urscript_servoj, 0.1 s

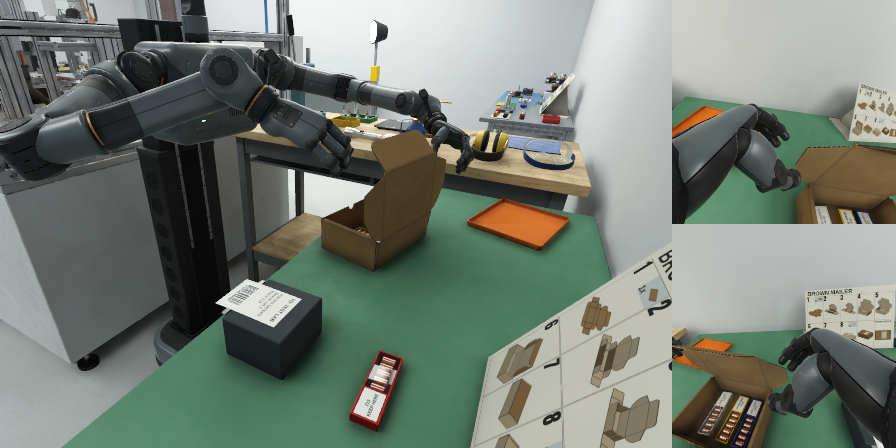R joints 27 67 -17 127 61 -58 77, 588 -166 1086, 13 64 -75, 98 -17 2, 46, tips 17 16 123, 26 78 124, 6 78 124, -15 78 121. L joints 42 69 -42 95 92 -30 51, 700 223 1005, 13 -80 -59, -99 -17 1, 47, tips 17 -15 124, 26 -78 125, 6 -78 124, -15 -79 121. Torso joints 638. Base. Camera 948 -728 1275, -47 76 -44, 84 54 3
servoj([0.4654, 1.1776, -0.2988, 2.2086, 1.0649, -1.0150, 1.3506]) # right
rq_move(133) # right
set_thumb([0.017, 0.016, 0.123]) # right
set_index([0.026, 0.078, 0.124]) # right
set_middle([0.006, 0.078, 0.124]) # right
set_ring([-0.015, 0.078, 0.121]) # right
servoj([0.7374, 1.1980, -0.7280, 1.6531, 1.5978, -0.5223, 0.8973]) # left
rq_move(131) # left
set_thumb([0.017, -0.015, 0.124]) # left
set_index([0.026, -0.078, 0.125]) # left
set_middle([0.006, -0.078, 0.124]) # left
set_ring([-0.015, -0.079, 0.121]) # left
set_torso([0.638])
set_base([0.000, 0.000, 0.0000])

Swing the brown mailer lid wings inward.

servoj([0.3750, 1.0956, -0.3203, 2.1175, 0.9379, -0.8676, 1.4165]) # right
set_ring([-0.015, 0.079, 0.121]) # right
servoj([0.7488, 1.1681, -0.7086, 1.6043, 1.6597, -0.5526, 0.8021]) # left
set_index([0.027, -0.079, 0.124]) # left
set_ring([-0.016, -0.079, 0.121]) # left
set_torso([0.637])
